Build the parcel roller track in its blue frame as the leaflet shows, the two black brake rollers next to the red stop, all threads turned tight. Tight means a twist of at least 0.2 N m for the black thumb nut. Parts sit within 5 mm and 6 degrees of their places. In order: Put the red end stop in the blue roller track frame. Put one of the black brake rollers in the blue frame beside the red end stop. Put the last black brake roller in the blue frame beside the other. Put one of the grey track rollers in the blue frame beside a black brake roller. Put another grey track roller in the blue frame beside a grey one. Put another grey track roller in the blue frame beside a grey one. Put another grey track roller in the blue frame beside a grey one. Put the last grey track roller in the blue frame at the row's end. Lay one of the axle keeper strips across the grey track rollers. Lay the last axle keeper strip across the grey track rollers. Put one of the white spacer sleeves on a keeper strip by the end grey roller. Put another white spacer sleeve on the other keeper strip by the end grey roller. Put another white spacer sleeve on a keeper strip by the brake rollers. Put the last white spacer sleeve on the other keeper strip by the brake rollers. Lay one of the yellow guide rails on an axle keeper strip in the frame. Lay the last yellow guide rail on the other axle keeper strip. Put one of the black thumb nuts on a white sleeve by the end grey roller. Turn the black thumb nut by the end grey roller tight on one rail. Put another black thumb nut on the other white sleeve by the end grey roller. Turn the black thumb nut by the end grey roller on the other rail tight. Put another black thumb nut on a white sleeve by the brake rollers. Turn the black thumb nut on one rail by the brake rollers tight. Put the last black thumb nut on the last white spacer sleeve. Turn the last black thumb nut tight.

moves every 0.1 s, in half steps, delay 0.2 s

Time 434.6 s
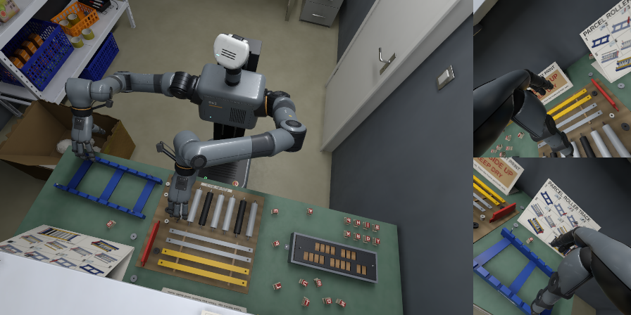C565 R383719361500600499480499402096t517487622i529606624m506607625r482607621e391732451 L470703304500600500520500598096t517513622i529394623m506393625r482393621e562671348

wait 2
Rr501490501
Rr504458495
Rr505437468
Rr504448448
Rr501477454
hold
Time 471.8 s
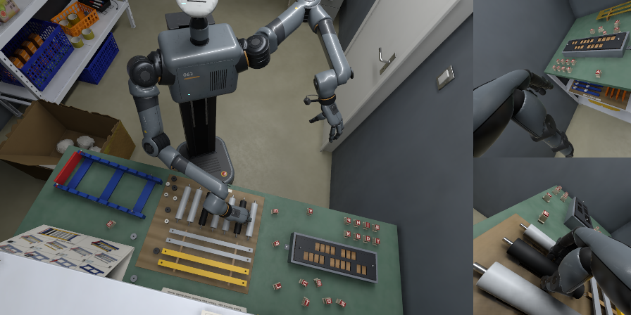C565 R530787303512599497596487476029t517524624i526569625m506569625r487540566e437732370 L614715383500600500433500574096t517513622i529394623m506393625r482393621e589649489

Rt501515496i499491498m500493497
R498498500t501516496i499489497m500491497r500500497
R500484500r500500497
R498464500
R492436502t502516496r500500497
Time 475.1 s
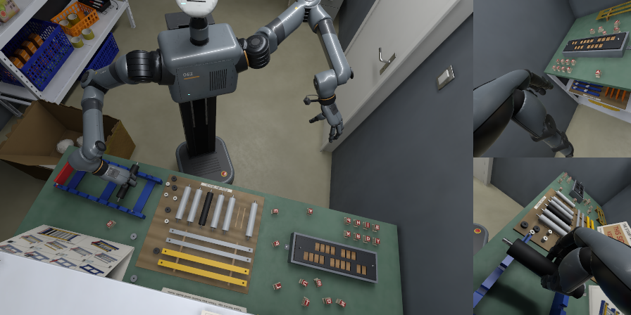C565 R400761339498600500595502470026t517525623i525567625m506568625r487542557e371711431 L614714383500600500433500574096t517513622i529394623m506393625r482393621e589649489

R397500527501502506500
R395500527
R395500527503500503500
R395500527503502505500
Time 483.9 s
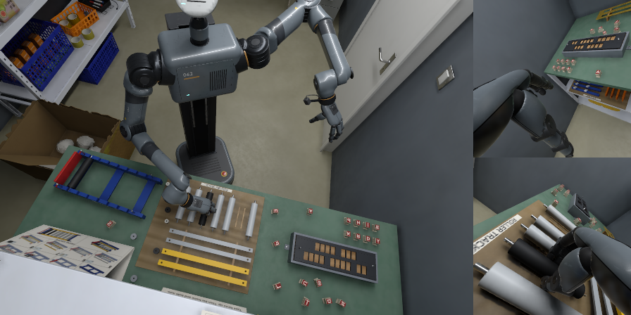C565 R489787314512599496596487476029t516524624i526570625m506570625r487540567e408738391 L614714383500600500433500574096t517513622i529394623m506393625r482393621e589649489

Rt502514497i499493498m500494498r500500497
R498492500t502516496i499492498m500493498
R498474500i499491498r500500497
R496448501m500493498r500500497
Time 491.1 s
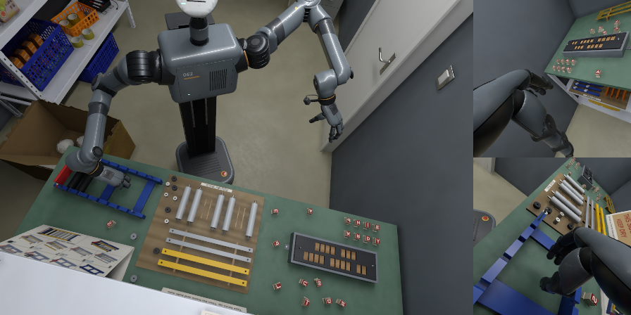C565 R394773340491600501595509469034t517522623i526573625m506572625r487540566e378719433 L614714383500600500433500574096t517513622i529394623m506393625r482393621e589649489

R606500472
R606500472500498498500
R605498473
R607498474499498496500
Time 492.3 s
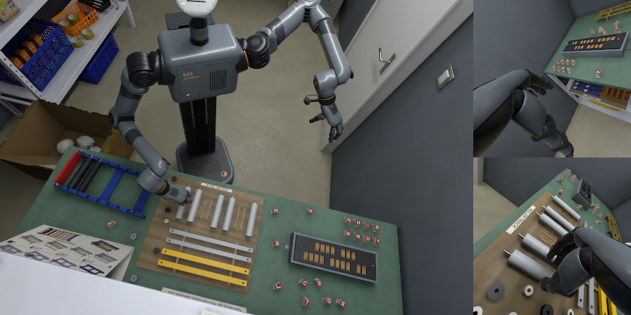C565 R463773322495600500596505472034t517521623i526573625m506572625r487540566e395735403 L614715383500600500433500574096t517513622i529394623m506393625r482393621e589649489

R606498472500498498500
R606500472497498497500
R605500473497498497500
R605498475
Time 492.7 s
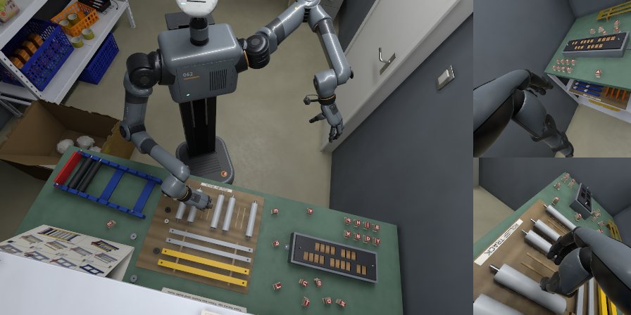C565 R486773316496600500596504473034t517521623i526573625m506572625r487540566e408738390 L614714383500600500433500574096t517513622i529394623m506393625r482393621e589650489

R605498475500498498500
R605500473
R605500473497498497500
R606500472e567466447
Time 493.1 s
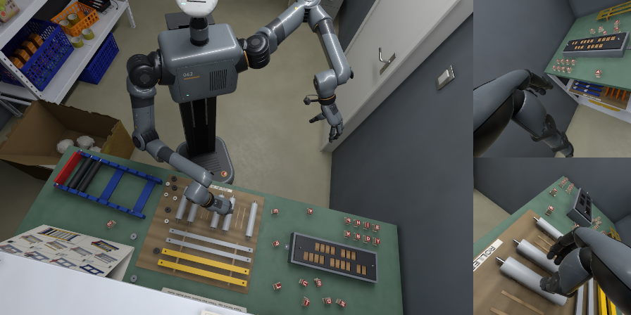C565 R509773310497600500597503475034t517521623i526573625m506572625r487540566e424737379 L614714383500600500433500574096t517513622i529394623m506393625r482393621e589650489

R605500475499498496500e556450433
R599500474e551438430
R588504475e553436440
R561512481499500496500e542450459
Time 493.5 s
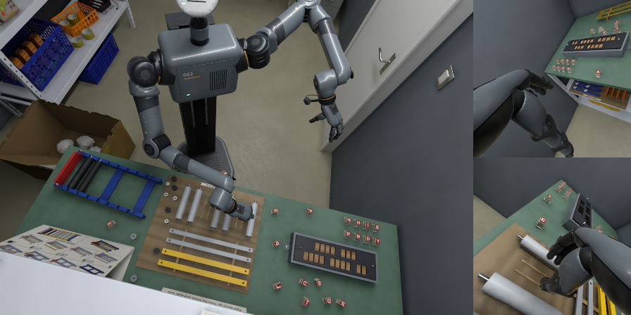C565 R532773304499600500597501476034t517521623i526573625m506572625r487540566e439729366 L614714383500600500433500574096t517513622i529394623m506393625r482393621e589649489

R535520490e523470478
R511516495
hold
hold
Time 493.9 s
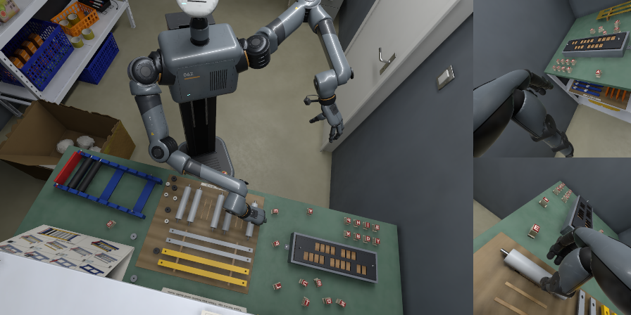C565 R544775300500600499597500477034t517521623i526573625m506572625r487540566e448718357 L614715383500600500433500574096t517513622i529394623m506393625r482393621e589649489

hold
R500514498
R500528498
R500536498
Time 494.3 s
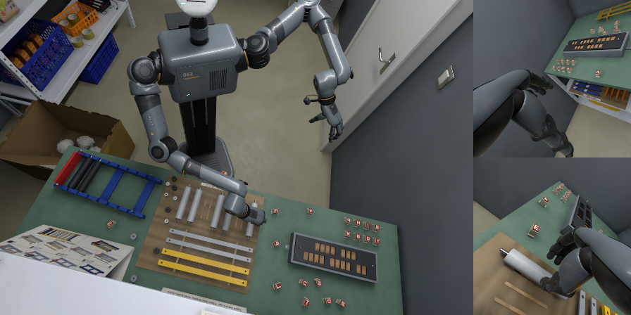C565 R544776300501600499597499476034t517521623i526573625m506572625r487540566e448718357 L614714383500600500433500574096t517513622i529394623m506393625r482393621e589649489

R500536498
R500534500
R500528502
R500516500
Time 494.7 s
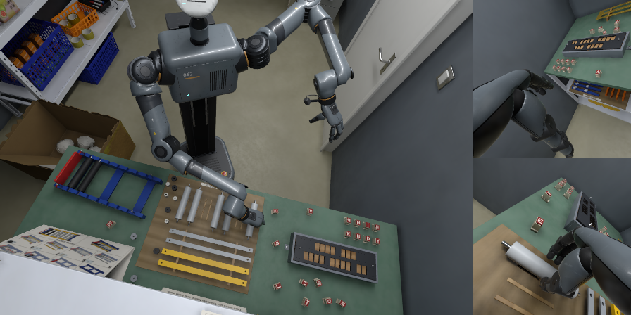C565 R544784300500600500597499476034t517521623i526573625m506572625r487540566e451719358 L614714383500600500433500574096t517513622i529394623m506393625r482393621e589649489

hold
hold
hold
Rt500504500i500495500m500495500
hold
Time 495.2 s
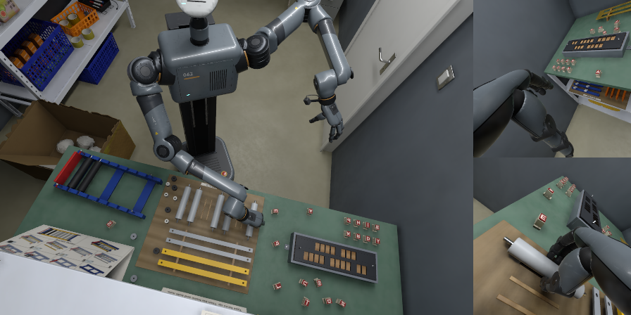C565 R544786300501600499597499476034t517521623i526573625m506572625r487540566e453719359 L614715383500600500433500574096t517513622i529394623m506393625r482393621e589649489

Rt500504500m500495500
Rt500499500i500499500m500499500
Rt500505499i500497499m500497499r500500499
Rt501512498i500495499m500494498r500500497
Rt501516496i499493498m500492497
Rr500500497
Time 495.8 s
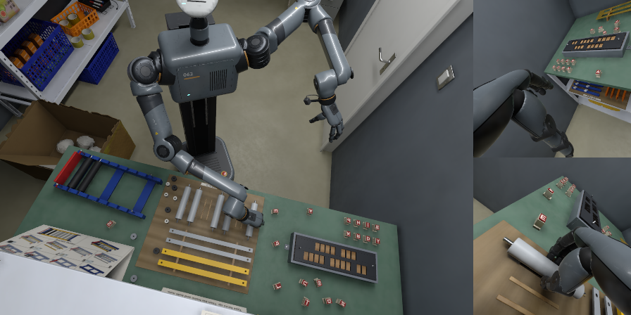C565 R544786300501600499597499476029t517524623i526569625m506569625r487540566e453719359 L614715383500600500433500574096t517513622i529394623m506393625r482393621e589649489

R498492500t501515496i499491498m500491497r500500497
R500476500
R496450501r500500497
R490424502502500500500i499492498
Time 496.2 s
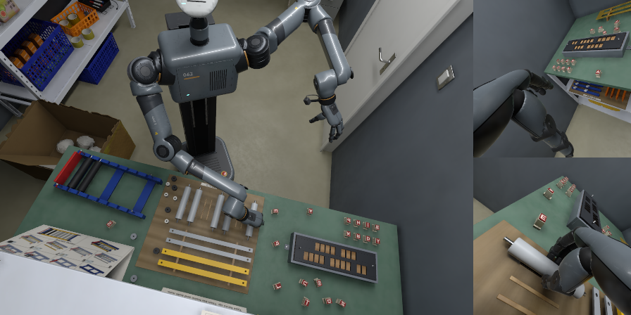C565 R544786300500600499597499476026t517526623i526569624m506569625r487540562e452719358 L614715383500600500433500574096t517513622i529394623m506393625r482393621e589649489

R473412509r500501497
R452412514500502502500
R426430518
R409452522r500501498
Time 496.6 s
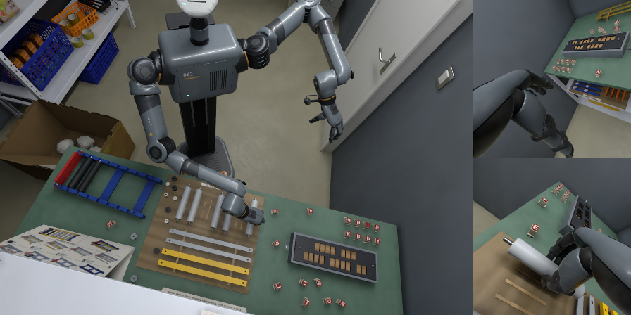C565 R541772301501600500597499476026t517526623i525568624m506568625r487541559e445719356 L614715383500600500433500574096t517513622i529394623m506393625r482393621e589649489

R399474526502500501500
R397490527503502503500e404506521
R395498527
R395500527
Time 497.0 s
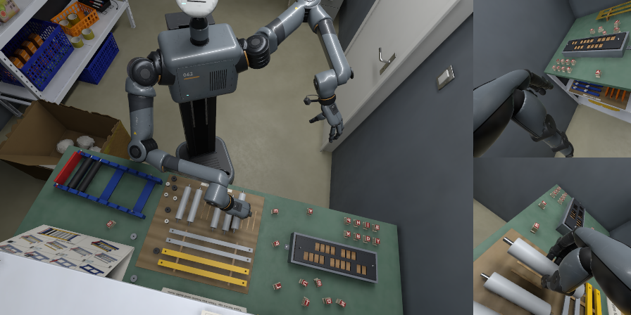C565 R523761305500600499597500475026t517526623i525568624m506568625r487542557e425722358 L614715383500600500433500574096t517513622i529394623m506393625r482393621e589649489

R394500528503500503500
R394500528503502503500
R395500527
R395500527502502501500
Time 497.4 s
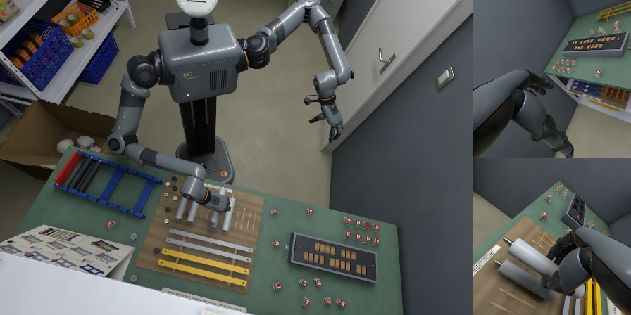C565 R501760311498600500597502474026t517526623i525568624m506568625r487542556e405722366 L614715383500600500433500574096t517513622i529394623m506393625r482393621e589649489

R394500528
R394500528503500503500
R395500525503502503500
R395500525e433458563
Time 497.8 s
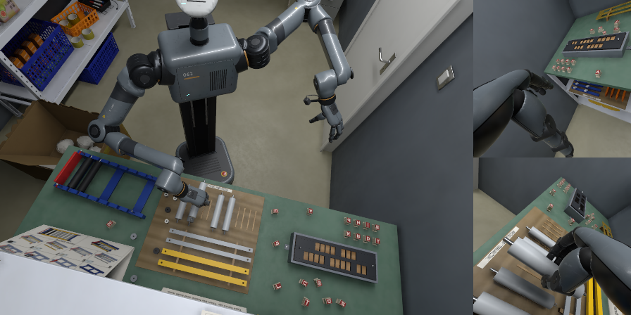C565 R478760317497600500596503473026t517526623i525568624m506568625r487542556e386717377 L614715383500600500433500574096t517513622i529394623m506393625r482393621e589649489

R393500526500502502500e438454568
R394500528
R395498527501502504500
R395500525
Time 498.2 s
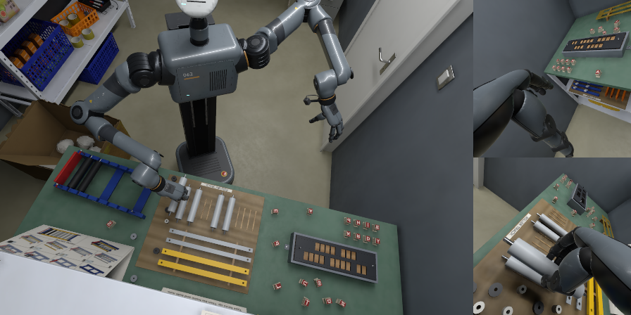C565 R456760323495600501596505472026t517526623i525568624m506568625r487542556e372708391 L614715383500600500433500574096t517513622i529394623m506393625r482393621e589650489

R395500525e471458569
R393500526502502501500
R393500526503502503500
R393500526
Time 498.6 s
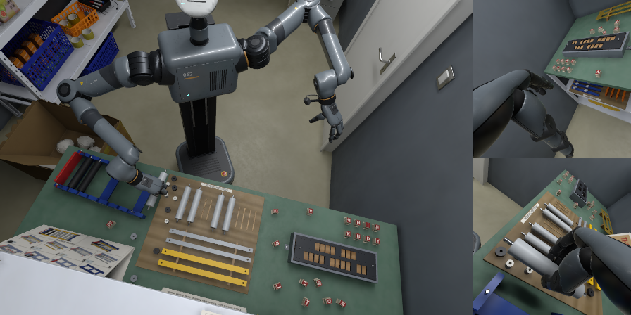C565 R433760329494600501596506471026t517526623i525568624m506568625r487542556e363697406 L614714383500600500433500574096t517513622i529394623m506393625r482393621e589649489

R395500527501502504500
R395500525
R393500526503502503500
R393500526
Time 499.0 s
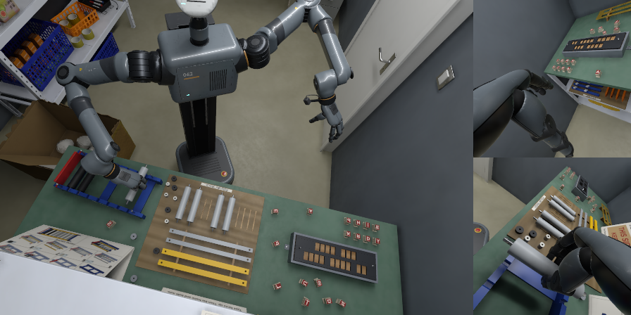C565 R411760335493600502595508470026t517526623i525568624m506568625r487542556e361693421 L614714383500600500433500574096t517513622i529394623m506393625r482393621e589649489

R393502526502502501500t502515496r500501500
R393502526500502502500
R395506527501502504500
R403516525
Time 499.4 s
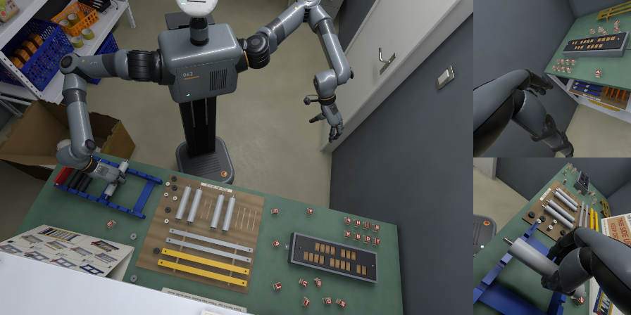C565 R388760341492600503595509469026t517526623i525568624m506568625r486542556e362692431 L614714383500600500433500574096t517513622i529394623m506393625r482393621e589649489

R419536522503502503500e500500502
R442556514
R465560508500502502500
R486550503
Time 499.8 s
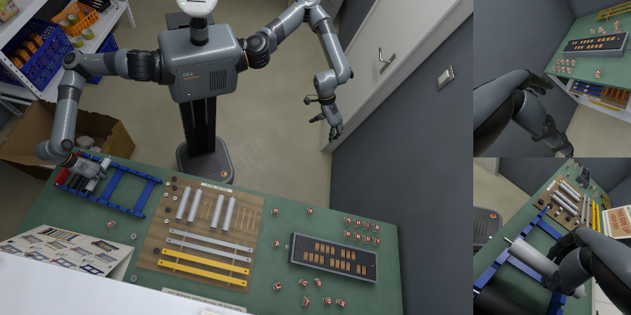C565 R368764347490599503594510468026t517526623i525568624m506568625r486543556e363692434 L614714383500600500433500574096t517513622i529394623m506393625r482393621e589649489

R497532503
hold
R500502500
hold
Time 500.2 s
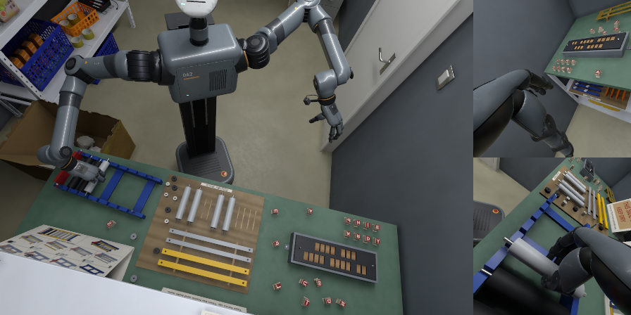C565 R363775348490599504594511467026t517526623i525568624m506568625r486543556e364696432 L614714383500600500433500574096t517513622i529394623m506393625r482393621e589649489

hold
R501506496500498500500
R501512494
R501518494500498500500
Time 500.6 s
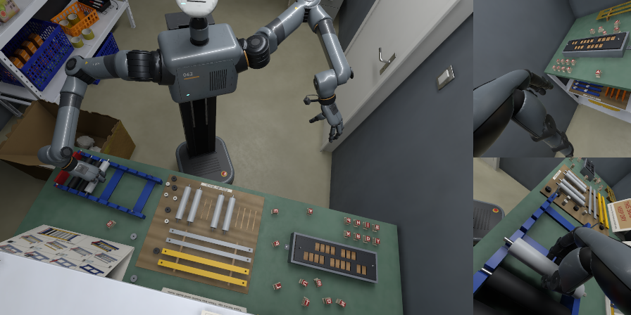C565 R363775348489599503594511467026t517526623i525568624m506568625r486543556e364696432 L614714383500600500433500574096t517513622i529394623m506393625r482393621e589649489

R501522498498498500500
R500524500
R500520500
R500512500
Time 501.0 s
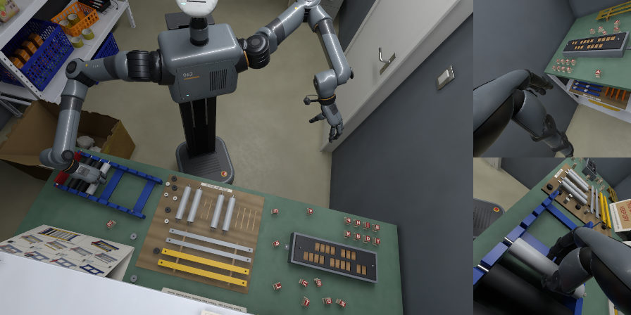C565 R363779347489599503594511469026t517526623i525568624m506568625r486543556e364698430 L614714383500600500433500574096t517513622i529394623m506393625r482393621e589649489

hold
hold
R500500500t501511498i500494499m500494498
Rt500504499i500498499m500498499
Rt500499500i500501500m500501500
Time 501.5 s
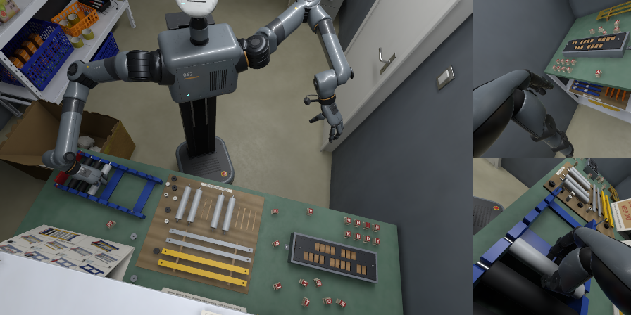C565 R363782347489599503594511469027t517525623i525569625m506568625r486543556e365700429 L614714383500600500433500574096t517513622i529394623m506393625r482393621e589649489

Rt500499500i500501500m500501500
Rt500498500i500502500m500502500
Rt500498500i500502500m500502500
Ri500502500m500502500
Rm500502500r500499502
R500498500t500499500r500499505
R500484500r500499505
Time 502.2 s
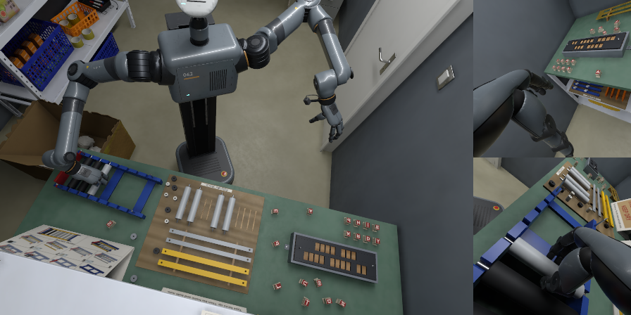C565 R363782347489599503594511469033t517522623i526572624m506572625r486543556e365700429 L614714383500600500433500574096t517513622i529394623m506393625r482393621e589649489

R506468499t500499500r500499505
R529458493r500499505
R556458486501498498500r500499504e493478504
R582474480r500499503
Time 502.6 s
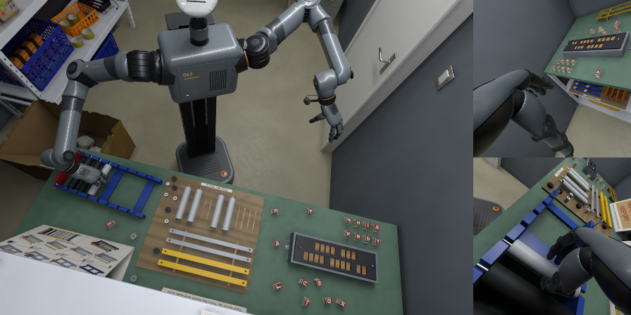C565 R363779346489599502594511469034t517522623i526572625m506573625r487542562e364698430 L614714383500600500433500574096t517513622i529394623m506393625r482393621e589649489

R597492475
R605500473500498498500
R605500475
R603498475
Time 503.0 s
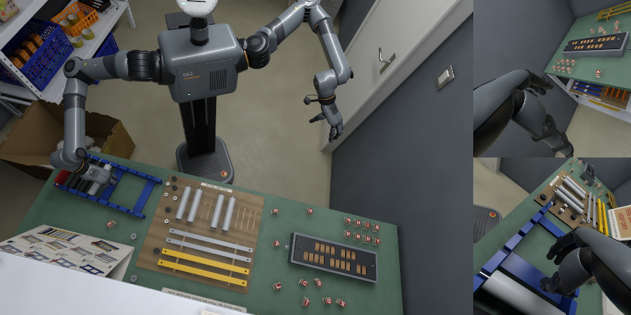C565 R379773342490599503595511470035t517521623i526572625m506573625r487540566e363696429 L614714383500600500433500574096t517513622i529394623m506393625r482393621e589649489

R605498475
R605500475500498498500
R603500473
R603498473497498497500
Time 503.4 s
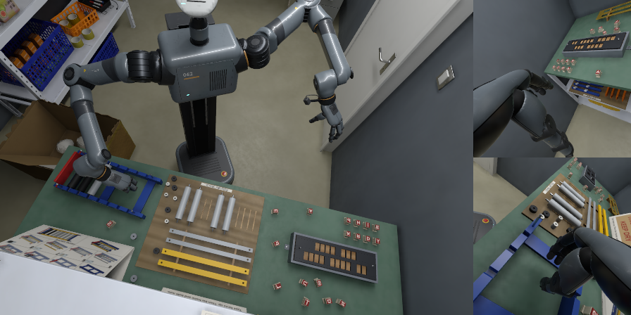C565 R402773337490599503595510470035t517521623i526572625m506573625r487540566e363699422 L614714383500600500433500574096t517513622i529394623m506393625r482393621e589649489

R603498475
R605498475500498498500
R605498475500498498500
R603500475
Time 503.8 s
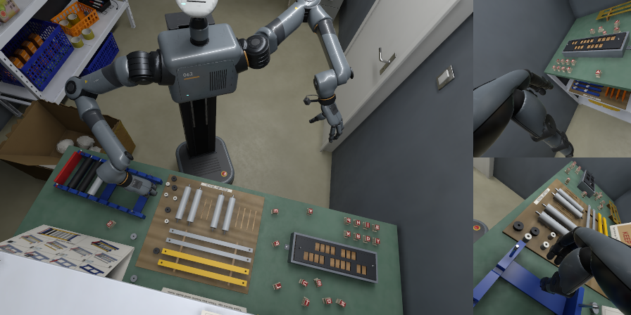C565 R424773331491600502595509472035t517521623i526572625m506573625r487540566e366704412 L614714383500600500433500574096t517513622i529394623m506393625r482393621e589649489

R603500475500498498500
R603498475
R603498475498498499500
R603500475
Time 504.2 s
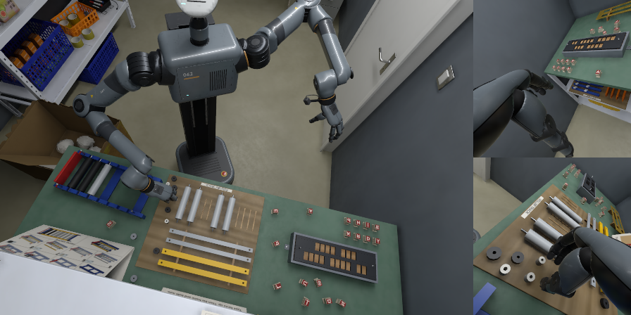C565 R447773325492600503596509473035t517521623i526572625m506573625r487540566e373713398 L614714383500600500433500574096t517513622i529394623m506393625r482393621e589649489

R603500473500498498500
R603498473
R603498475500498498500
R603500475
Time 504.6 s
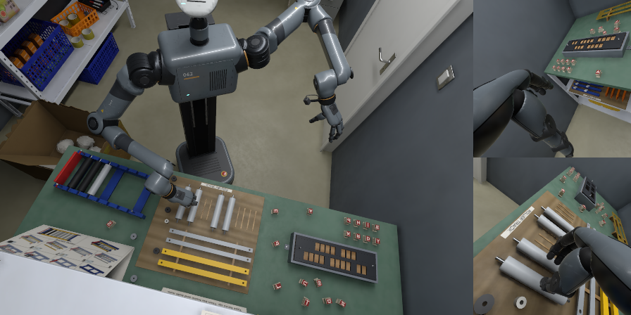C565 R469773319492600502596508474035t517521623i526572625m506573625r487540566e386722385 L614714383500600500433500574096t517513622i529394623m506393625r482393621e589649489

R603498475497498497500
R603498475
R603500475
R599500474
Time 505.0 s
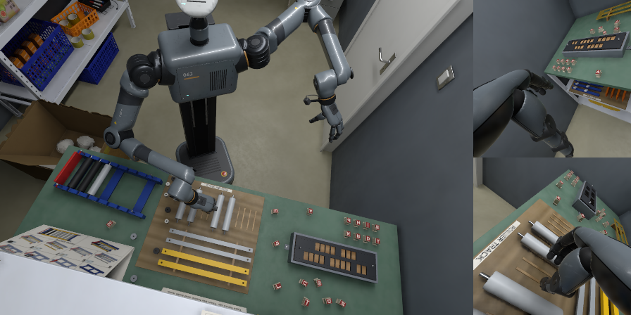C565 R491773313493600502597507475035t517521623i526572625m506573625r487540566e403727373 L614714383500600500433500574096t517513622i529394623m506393625r482393621e589649489

R589500476500498498500
R560510485
R531520492498500499500
R509516496
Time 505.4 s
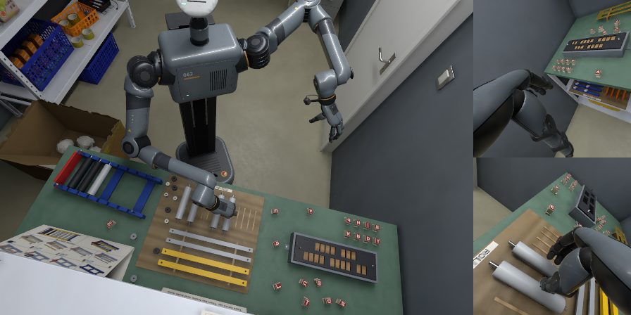C565 R513773308494600502597507476035t517521623i526572625m506573625r487540566e421727364 L614715383500600500433500574096t517513622i529394623m506393625r482393621e589649489

hold
hold
hold
R500514500
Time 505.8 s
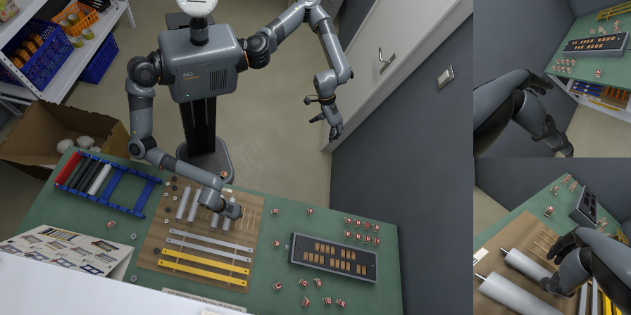C565 R517776307494600501597506476035t517521623i526572625m506573625r487540566e425727363 L614714383500600500433500574096t517513622i529394623m506393625r482393621e589649489

R500528500
R498534500
R498534500
R500532500
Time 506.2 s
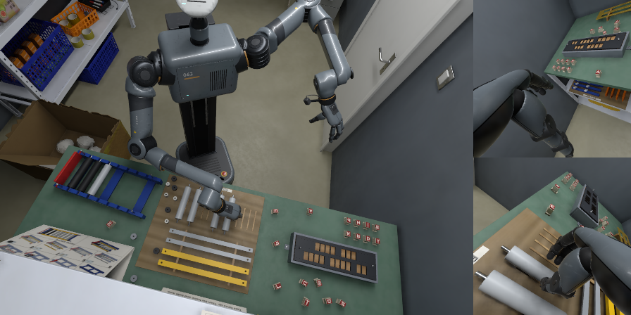C565 R517779307494600501597506476035t517521623i526572625m506573625r487540566e425727364 L614715383500600500433500574096t517513622i529394623m506393625r482393621e589649489

R500528500
R500516500
hold
hold
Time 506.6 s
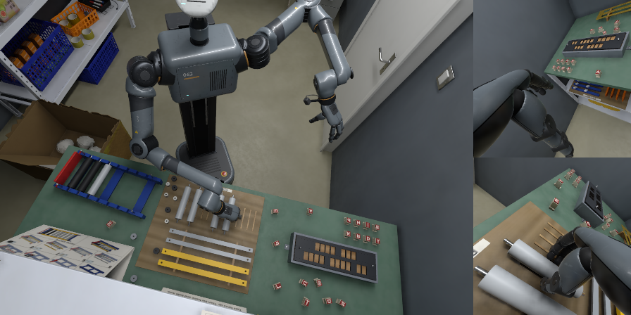C565 R517786307494600502597506476035t517521623i526572625m506573625r487540566e427728365 L614714383500600500433500574096t517513622i529394623m506393625r482393621e589649489

Rt500502500i500498500m500497500
Rt500504500i500496500m500495500
Rt500504500i500496500m500495500
Rt500504500i500501500m500500499
Rt500501500i500499500m500498499
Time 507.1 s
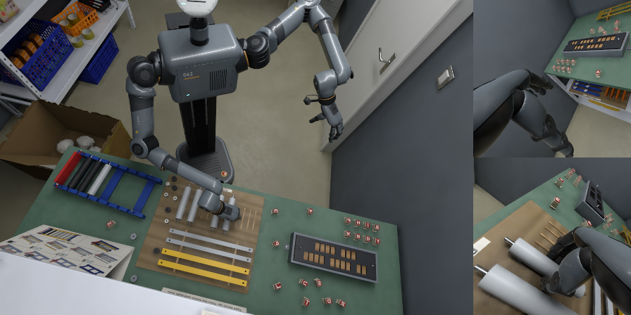C565 R517787307494600501597506476031t517523623i526571625m506571625r487540566e427729365 L614714383500600500433500574096t517513622i529394623m506393625r482393621e589649489

Rt501507498i500496499m500495498r500500499
Rt501512497i499492499m500492498r500500497
Rt501514496i499492498m500491497
R500498500t501514497r500500497
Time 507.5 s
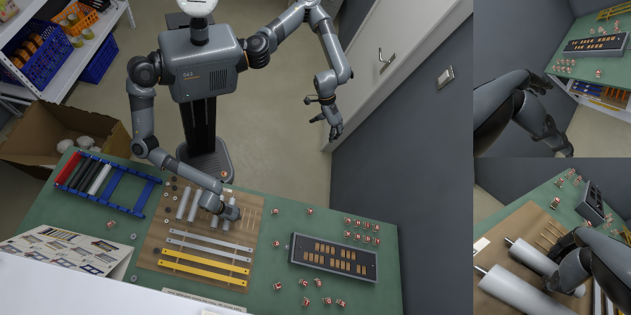C565 R517787307494600501597506476029t517525623i526570625m506570624r487540566e427729365 L614715383500600500433500574096t517513622i529394623m506393625r482393621e589649489

R500484500i499492498m500492498r500500497
R498466500
R494438501r500500497
R484418504
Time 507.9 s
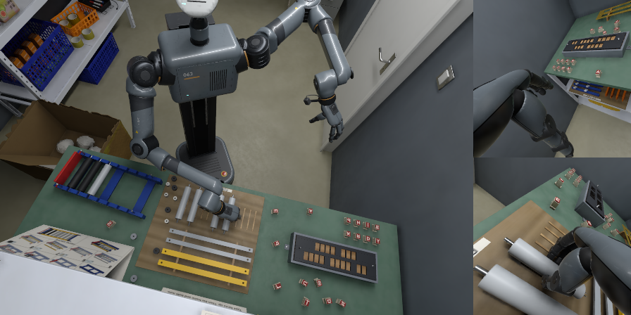C565 R517786307494600502597506476026t517525623i525569624m506568624r487540562e426728365 L614715383500600500433500574096t517513622i529394623m506393625r482393621e589649489

R465412508i500494499r500501497
R444420514
R422440519502502501500
R409460522t501515496i499493498r500501499
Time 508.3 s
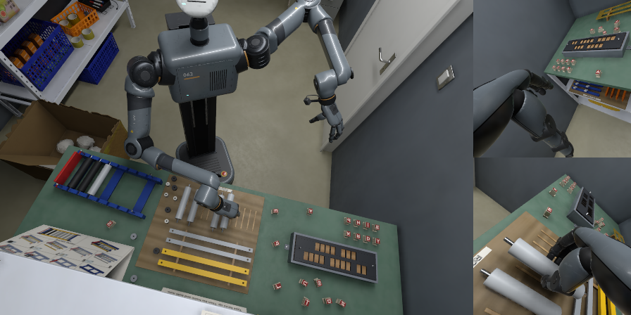C565 R513770308494600501597506476026t517525623i525568624m506568625r487540559e420726364 L614715383500600500433500574096t517513622i529394623m506393625r482393621e589649489

R401482524
R397494525500502502500
R397498525
R397500525502502501500
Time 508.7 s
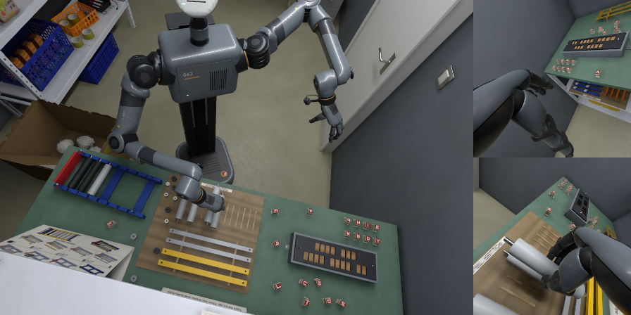C565 R495761312494600501597506475026t517525623i525568624m506568625r487542557e404725369 L614715383500600500433500574096t517513622i529394623m506393625r482393621e589649489

R397500525502502501500e430482558
R397500525
R397500525502502501500
R397500525
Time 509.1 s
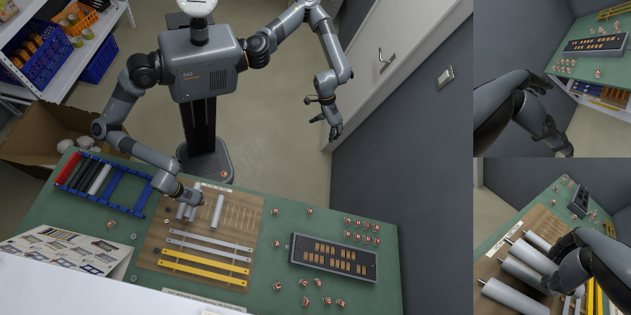C565 R473761318493600501596507473026t517525623i525568624m506568625r487542557e387721381 L614715383500600500433500574096t517513622i529394623m506393625r482393621e589650489

R397500525500502502500
R397500525
R397500525500502502500e463466567
R397500525
